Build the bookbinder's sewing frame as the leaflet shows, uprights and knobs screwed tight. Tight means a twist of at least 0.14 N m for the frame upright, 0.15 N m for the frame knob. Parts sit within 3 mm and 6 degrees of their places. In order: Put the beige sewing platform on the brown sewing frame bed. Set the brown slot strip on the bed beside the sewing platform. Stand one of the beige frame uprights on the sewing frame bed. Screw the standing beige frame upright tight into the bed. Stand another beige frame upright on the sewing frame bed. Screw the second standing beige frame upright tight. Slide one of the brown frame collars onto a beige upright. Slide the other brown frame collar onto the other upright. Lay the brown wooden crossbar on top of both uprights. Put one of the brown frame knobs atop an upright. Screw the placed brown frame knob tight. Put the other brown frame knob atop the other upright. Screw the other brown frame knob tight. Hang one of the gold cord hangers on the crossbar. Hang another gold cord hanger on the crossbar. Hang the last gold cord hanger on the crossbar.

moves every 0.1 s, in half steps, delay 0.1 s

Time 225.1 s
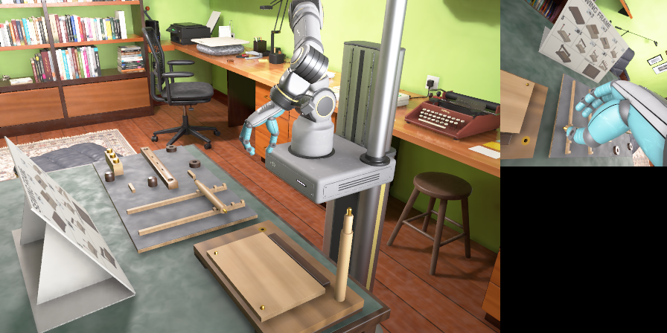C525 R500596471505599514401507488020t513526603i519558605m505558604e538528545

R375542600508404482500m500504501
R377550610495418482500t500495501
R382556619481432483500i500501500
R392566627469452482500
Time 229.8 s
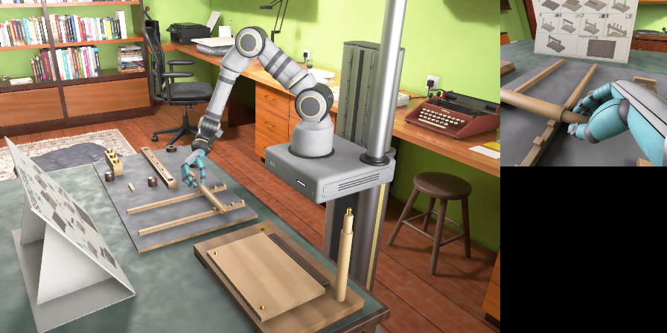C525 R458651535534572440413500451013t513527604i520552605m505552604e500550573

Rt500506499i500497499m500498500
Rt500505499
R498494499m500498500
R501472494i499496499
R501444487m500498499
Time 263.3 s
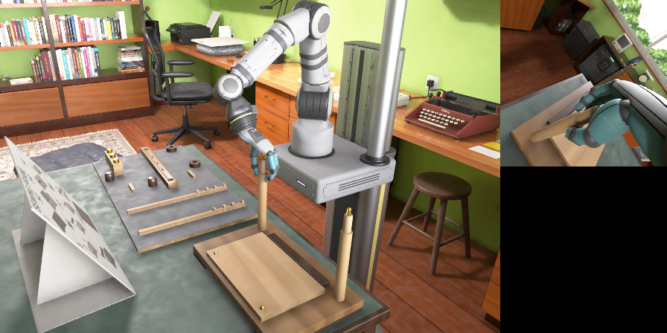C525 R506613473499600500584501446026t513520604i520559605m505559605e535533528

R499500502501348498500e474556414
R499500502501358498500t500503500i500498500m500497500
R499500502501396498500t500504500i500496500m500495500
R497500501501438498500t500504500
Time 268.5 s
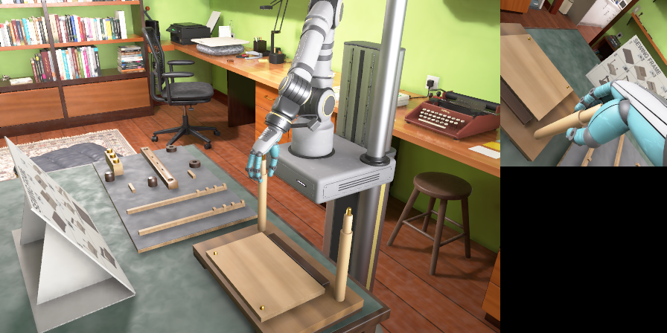C525 R507614474501600502431502428027t512520604i520559605m505559605e550526556

R494498499497422501500
R494500499499422502500
R496500500499422502500
R496500500500416500500
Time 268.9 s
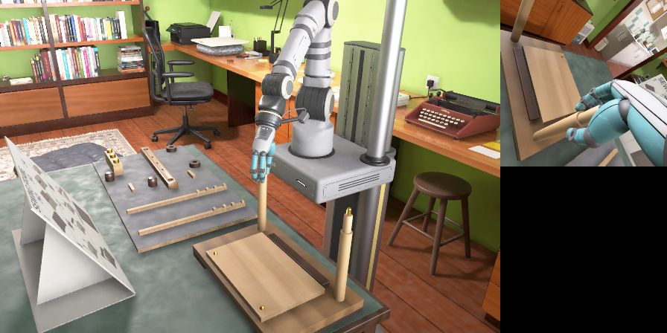C525 R506614474501600502466502406027t512520604i520559605m505559605e545526557

R496498500498398499500
R496498498498376499500
R495496496496360498500
R495496496496350498500e467528372
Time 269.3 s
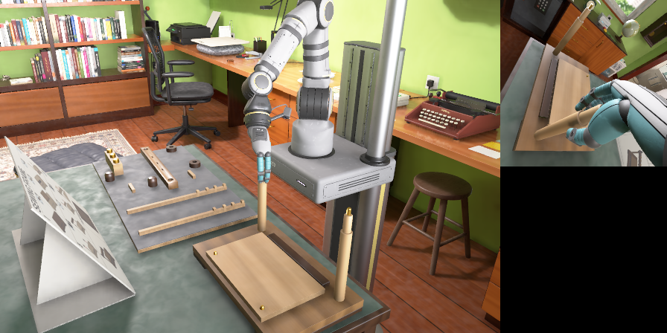C525 R506614474500600503519502402027t512520604i520559605m505559605e541527547

R497498497496348498500
R498500499499346497500
R499500502499348497500
R499500502502348496500
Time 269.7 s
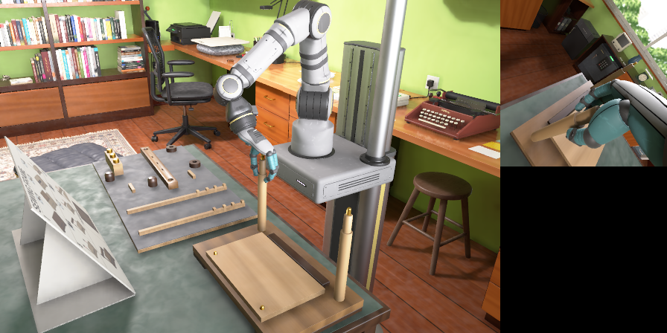C525 R506613473499600500584501446027t512520604i520559605m505559605e535533528

R499500502502348496500e474558414
R499500502501348498500
R500500500501348498500
R500500500501358498500t501503500i500497500m500497500e487530466
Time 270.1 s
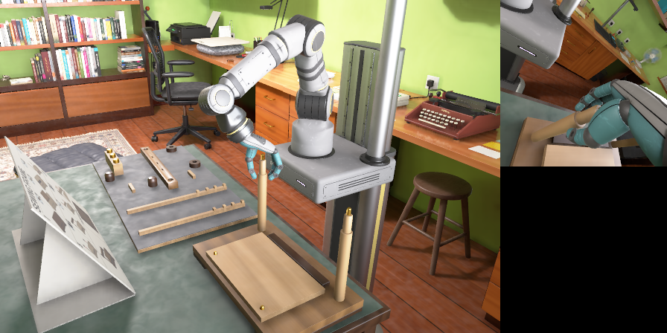C525 R506613473500600500597500524027t512520604i520559605m505559605e532541517

R498500499503396499500t501505500i500495500m500495500
R497498501500438500500i500495500m500495500e486506498
R497498501500472500500t500504500i500495500m500495500
Rt500501500i500499500
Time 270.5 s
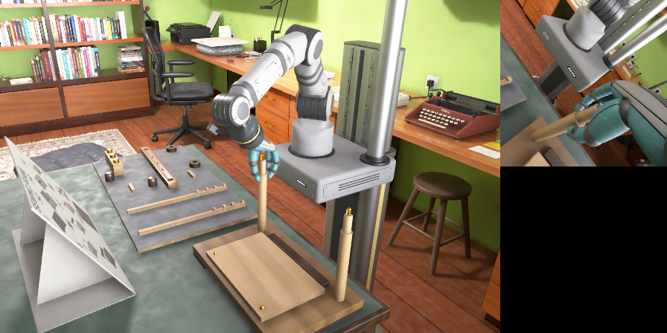C525 R506614473500600501572499569019t513523604i520555605m505555605e530544514

Rt500505499i499497499m500498499
Rt501511497i499494498m500496498
Rt501515495i499492497m500494497
hold
R499498502500510500500t502518493i498489496m500491496
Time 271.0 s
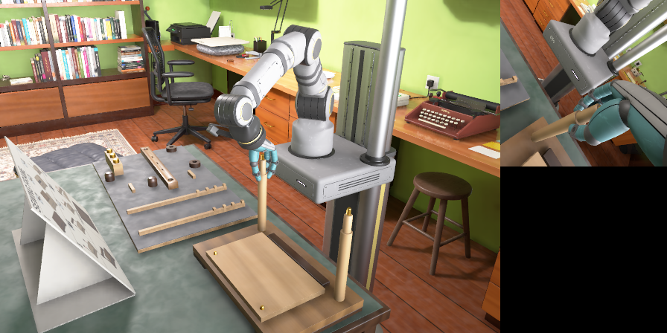C525 R506614473500600500569499573015t513526604i521554605m505553605e530544515

R499498502500550500500t503525489i497485495m499487494
R499498502499594502500t503526489
R499498502499630502500
R499498502500648500500i498485495
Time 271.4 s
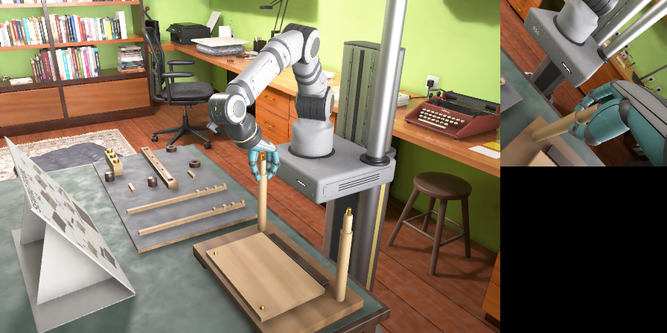C525 R506614473499600500590500543014t513526604i520553605m504552604e528542518

R499498502498654499500
R499498502499654497500
R499498502498654499500
R499498502498654499500
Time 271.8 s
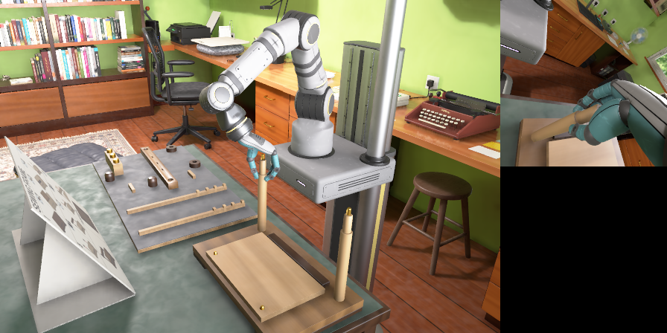C525 R505614473499600500593501464013t512526604i521552605m504551604e531534529

R499498502498654499500t505527488
R499498502498654499500
R500498500498652499500
R502498501500646500500
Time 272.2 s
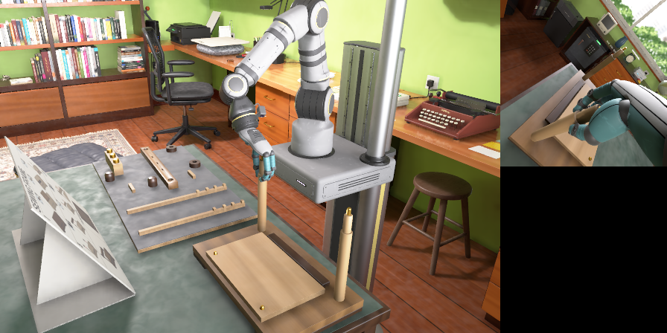C525 R505614473500600501546501411013t512526604i521552605m504551604e537529541

R502498501500626500500
R500498500497604501500
R501498498497586501500
R501498498497578501500
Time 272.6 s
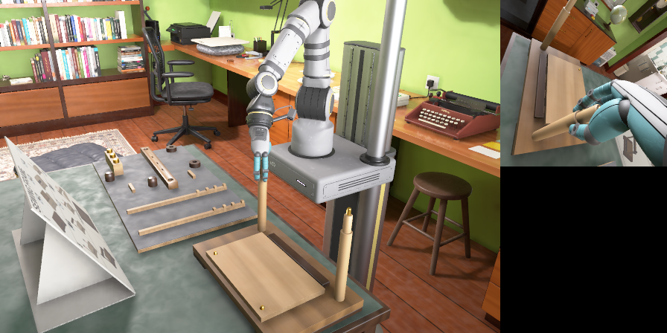C525 R505614474501600501475501403013t512526604i521553605m504551604e545526555

R502498496499574502500
R502498496499574502500
R502498496499574502500
R502498496499576502500
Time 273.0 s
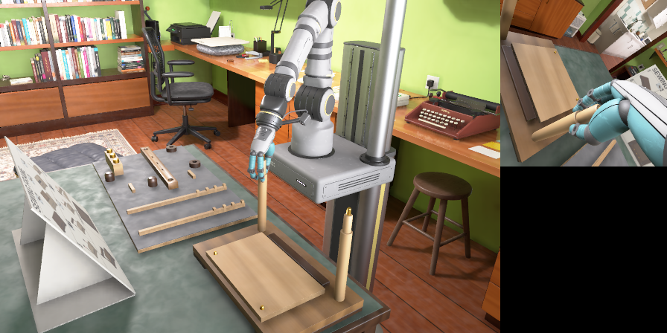C525 R506614474501600501439501420013t511527604i521552605m504551604e550526555

R502500496501590503500
R500498496501608503500t506527488i496485494m501489495
R500498496501616503500
R498498495500612504500
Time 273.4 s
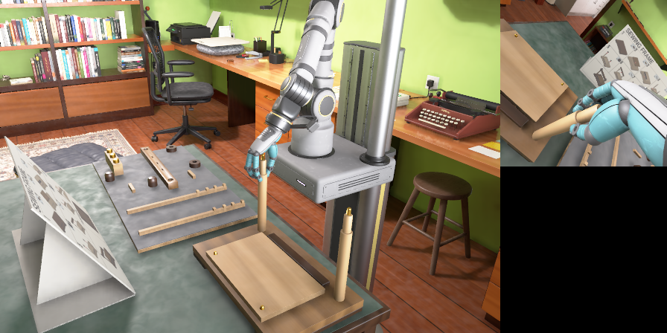C525 R506614474502600501408502461013t511527604i521553605m505552605e549526550

R500498496498604504500
R500498496500596504500
R497498497499594502500t508526488e440524432
R497498497502592501500
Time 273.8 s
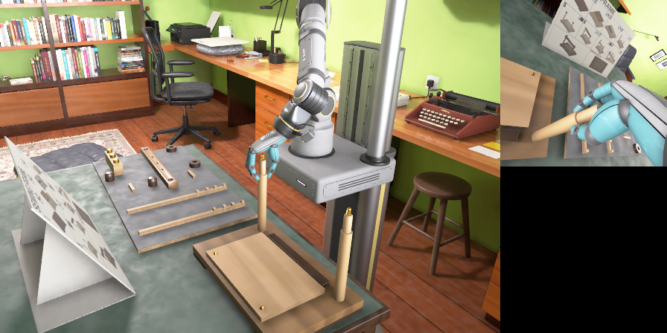C525 R506614474501600500401501514013t509527603i520553605m506553605e538528541

R499498497502574501500
R498498499502548501500t512526488m499486494
hold
hold
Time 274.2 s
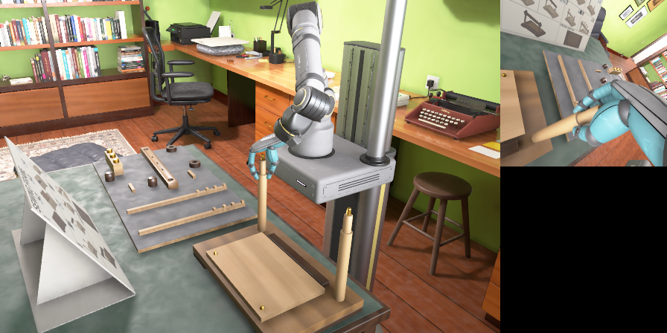C525 R506614473500600500410500545013t507527603i520552605m507553605e533531534

Rt514526488
hold
Rt515527487
hold
Rt516527487m498485493
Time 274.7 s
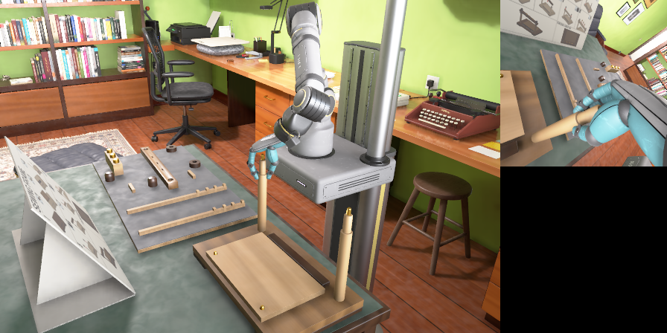C525 R506614473500600500411500545013t508527603i520552605m507553605e533532534

R496496498
hold
hold
Rt516527487
hold
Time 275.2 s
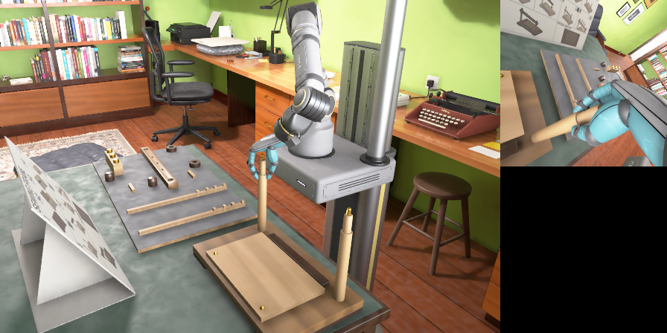C525 R506614473500600500411500545013t509527603i520552605m507553605e533532534

hold
R496498498500508500500
R496498498500512500500t516528486m498485493
R496498498500512500500
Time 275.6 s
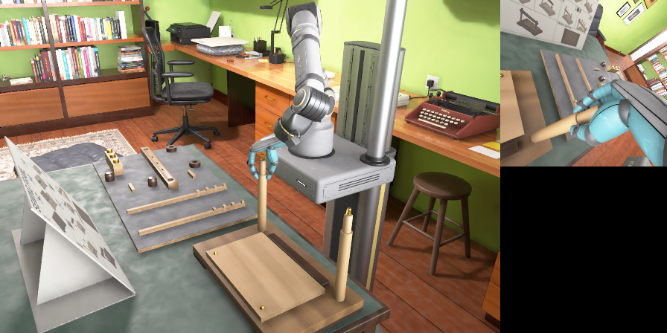C525 R506614473500600501411500546014t510527604i520552605m506553605e533532533

hold
Rt507526488
Rt491510496i499492497m499489495
Rt490504499
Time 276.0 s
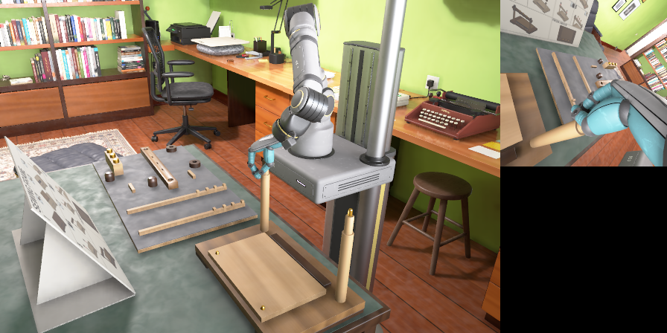C525 R505614473500600501413500550000t527547595i518544602m505546602e532532533

Rt490503500i500494498m500493497
Rt493502500i500495498m500493497
Rt492496503i501500500m500499499
Rt491482506i501510502m500508501
Rt491473507i502517503m501515502
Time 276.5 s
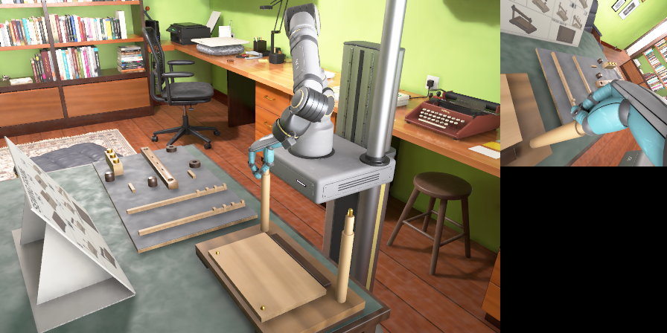C525 R505614473500600501413500550000t526544598i518544603m504547603e532532533

R502498501t490472506i501516502m501515502
Rt488475503m501509501
Rt488484500i500504500m500503500
Rt495496500
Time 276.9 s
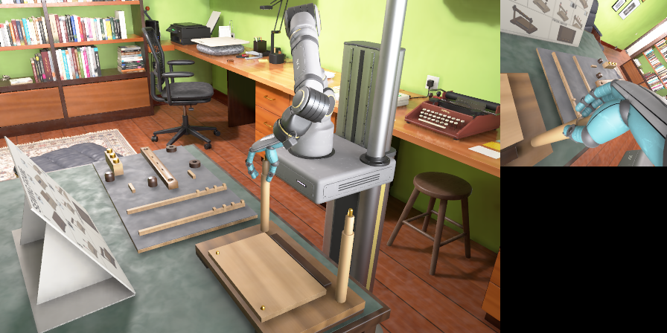C525 R506613473500600501413500550034t514515604i520561605m506562605e532532533

Rt500504500
Rt503506500
R497500501500494500500
R500500500500474500500
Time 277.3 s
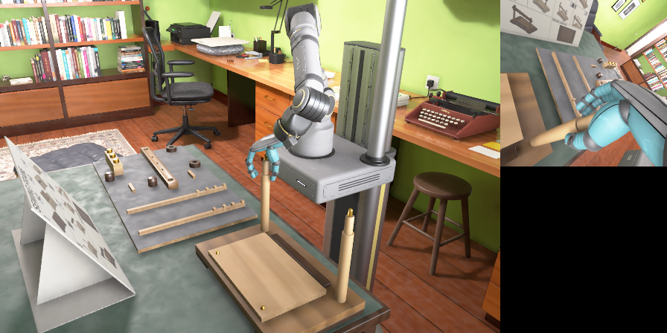C525 R506613473500600501413500550034t512516604i520561605m505562605e532532533

R503500499500452500500
R505498498500434500500
R509498500500424500500
R508498501500420500500
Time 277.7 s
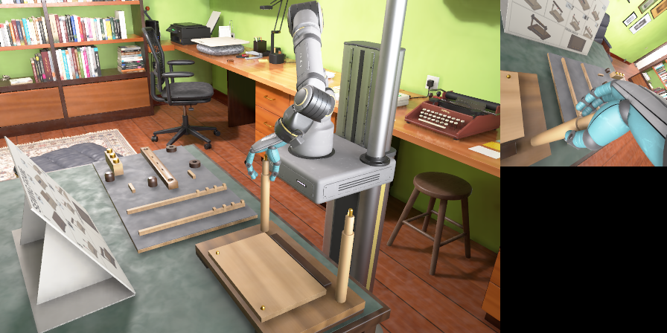C525 R506614473500600501404500528033t513516604i520561605m505562605e537530538

R507498503500424500500t500502500i500498500m500498500
R507500505500442500500t500507500i500492500m500492500
R505500504500464500500t500511500i500489500m500488500
R503500503498482499500t500511500i500492500m500493500
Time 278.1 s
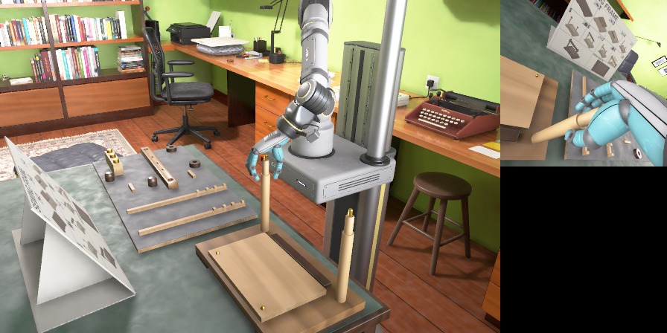C525 R508614473500600501400500490025t513520604i520557605m505557605e543527546

Rt501505499i500499499m500498499
R502500501498496499500t501512495i499495497m500494496
R502500501500502500500t502521491i498489496m499488494
R500498500500520500500t502522491i498488496m499487494
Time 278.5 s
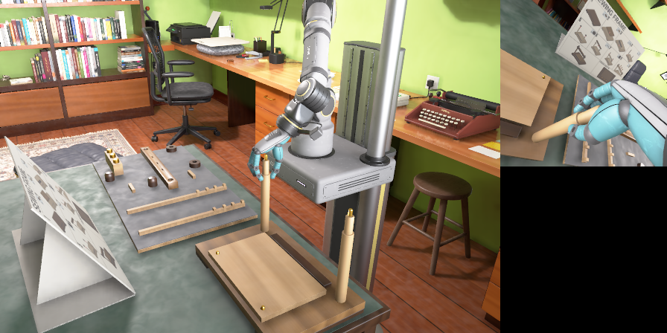C525 R508614473500600500401500485015t513527603i520554605m505555605e545527547

R500498500500544500500t503523491i498486496m499485494
R499498502500562500500t503523490
R499498502500572500500m500484493
R499498502500574500500t505523490
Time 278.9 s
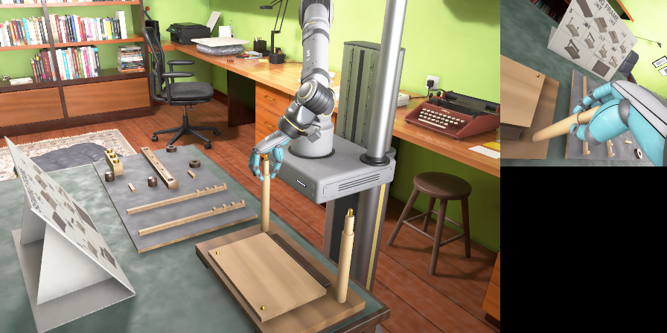C525 R508614473500600500400500506013t511528603i521551605m505555605e540528541

R500498504500572500500
R500498504500554500500
Rt509524490i497491496
hold
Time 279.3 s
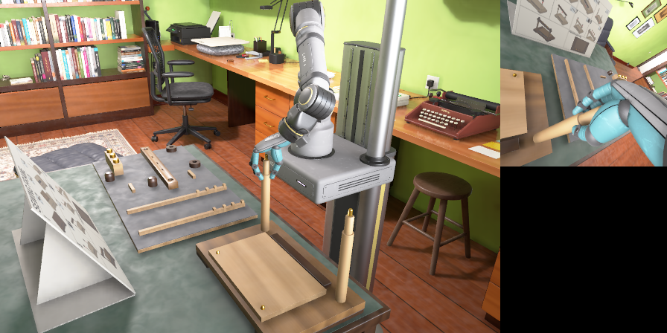C525 R508614472500600500408500539012t507528603i521550604m506556605e534531535

hold
Rt512524489m498483492
hold
R500498504t510519493i499493497m499487494
Rt503506498i500498499m501495498
R499496506t499499500i500501500m501500500
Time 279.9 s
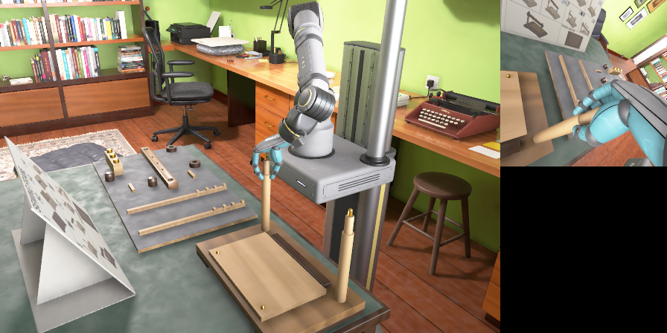C525 R508614472500600500409500542013t508528603i520550604m505556605e534531534

R499496506t499498500i499501500m501501500
R499490506t500498500i499501500m500501500
R499468506t500498500i499502500m500502500
R499442506t501494500i500505500m500505500
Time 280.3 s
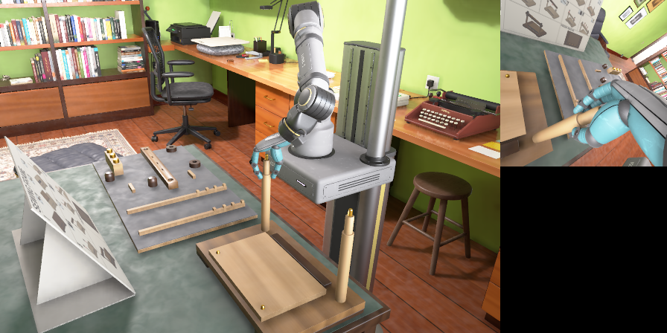C525 R508612473500600500409500542019t507525603i520554605m506558606e535531535

R499418506t503488501i500512500m500510500
R494404508500502500500t504496501i500505500m499501499
R472402518498508499500t504494501i500507501m499504500
R446408533497516501500t503491501i500508501m499507500
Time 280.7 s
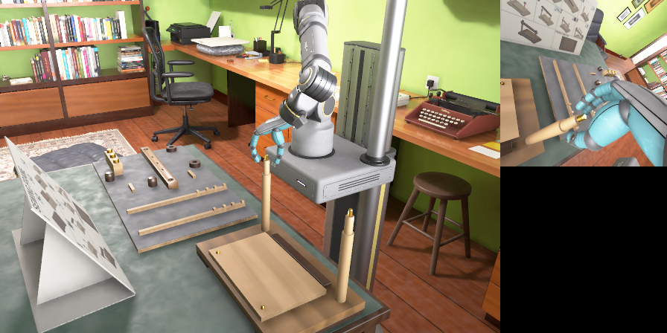C525 R508601474500600500409500543033t510517604i520562605m506564605e538529539

R409434558494528504500t502489500i500510500m500509500
R382464579491536505500
R369490600490544509500
R367506614490548509500i500502500
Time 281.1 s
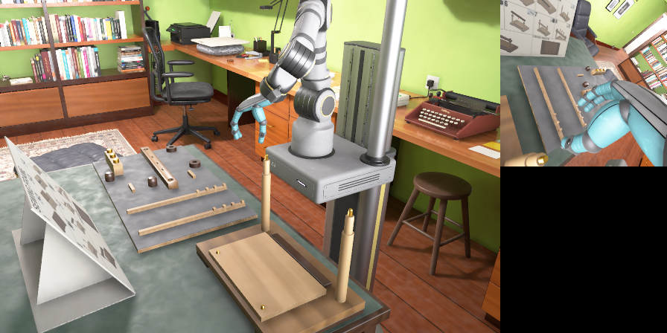C525 R492591484497600496418500557052t512507604i520572605m505572605e541527546

R375516626489550510500
R382522634491550511500
R394526641490552513500
R404530648492552514500
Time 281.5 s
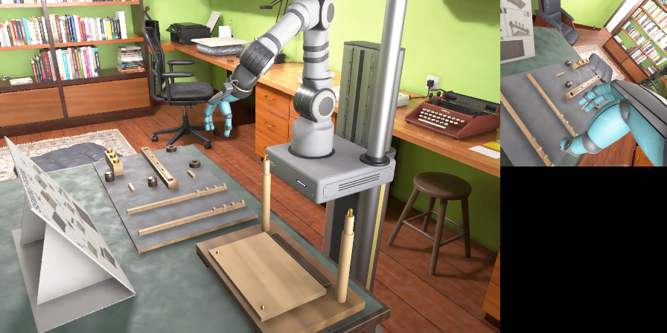C525 R474594503490599492436500577054t513506604i520573605m505572605e542527549

R419534654491554516500
R430538659493556516500
R444542661493558516500
R454546663495560517500
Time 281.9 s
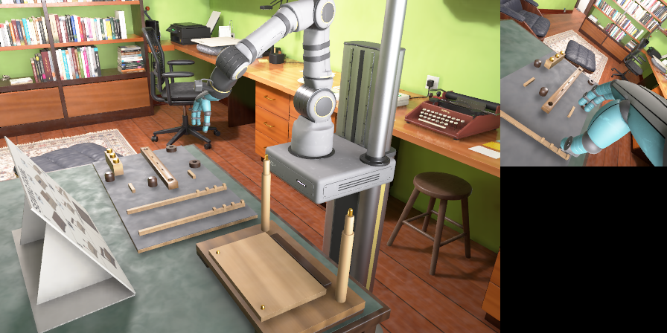C525 R463599524481598491457500590054t513506604i520573605m505572605e543526551

R468554663496560518500
R478562663498562519500
R490574657498562519500
R497584652500564520500
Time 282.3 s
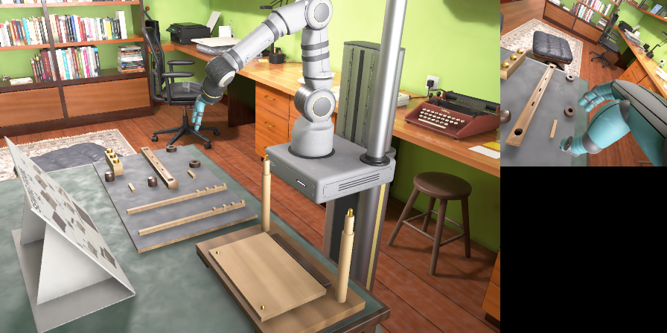C525 R457609552469595498493500600054t513506604i520573605m505572605e540527553

R484598640501560518500
R468604623504554517500
R462604597503542512500e384534501
R465598570504532511500e394540503
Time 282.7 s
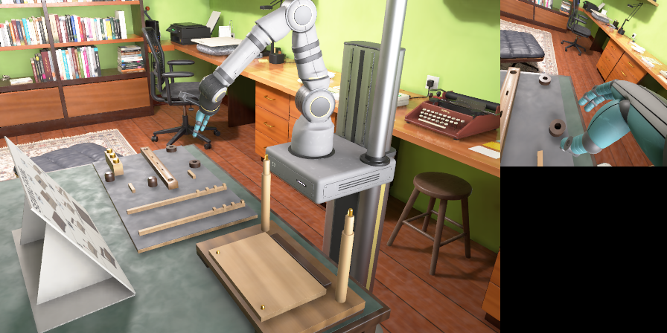C525 R454622571462592508520500598054t513506604i520573605m505572605e531528553

R475592548503524508500e407542494
R481588533502520505500e421546456
R487586520500514504500e436550422
R491572511e454546412
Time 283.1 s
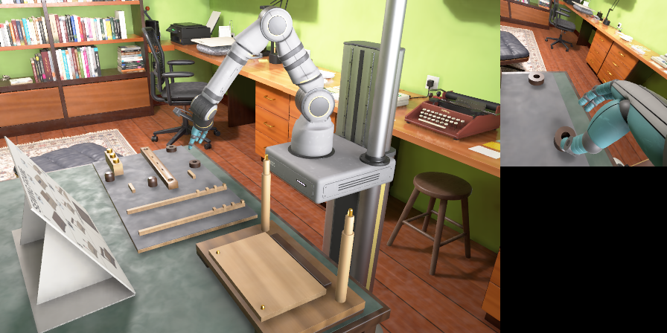C525 R451636579460591514534500594054t513506604i520573605m505572605e515535552

R494544504e473534433
R497520501
R499506502502500501500
hold
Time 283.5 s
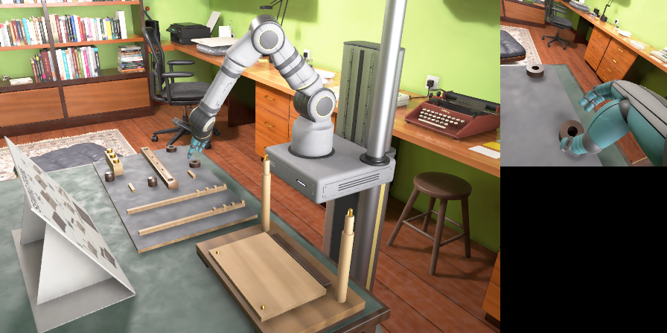C525 R450644580459590515536500593054t513506604i520573605m505572605e509540541

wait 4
R501502498
hold
hold
hold
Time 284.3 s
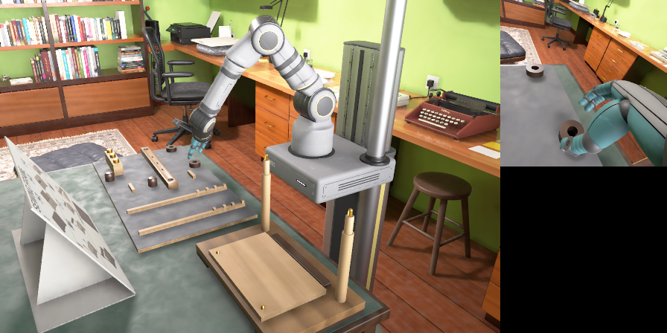C525 R450644580459590516536499593054t513506604i520573605m505572605e509541540

hold
R500520500e491516476
R501538498499500502500t500504500i500497500m500497500e484530458
R501552498t500509500i500492500m500492500e477542444
R498550499t500512500i500488500m500488500e477544448
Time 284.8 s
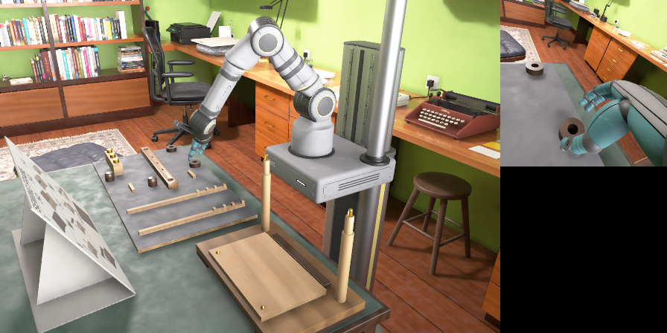C525 R450646580459590516536500593053t513507604i520572605m505572605e508543537

R499536502t500502500i500499500m500499500e483534464
R499520502t500507499i499497499m500497499e491520481
Rt500498500i500496500m500499500e497508492
Rt500504500i500495500m500496500
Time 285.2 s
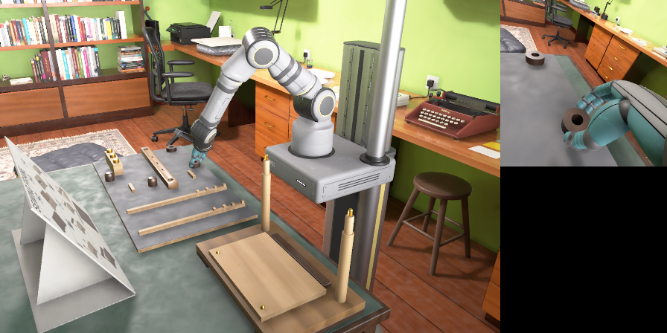C525 R450653580459590516536500593036t513516604i520565605m505565605e505548531

Rt501509499i500494500m500494499
Rt501516497i499494499m500493498
hold
Rt501516496i499491498m499491498
R500496500t501511498i499494499m499494499
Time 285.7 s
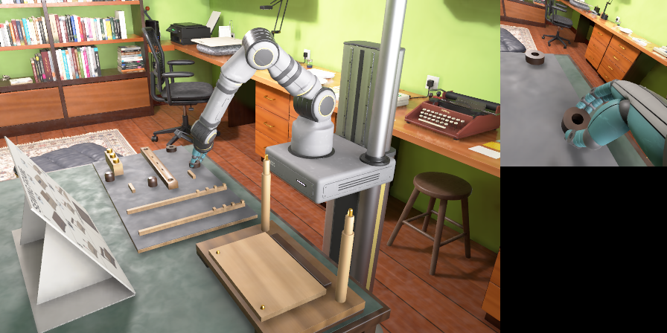C525 R450653580459590516536500593032t513517604i520562605m506562605e505548531

R500474500e516486498
R501442498e537470496
R505404489500494500500e569444506
R512376477500486500500e597420527
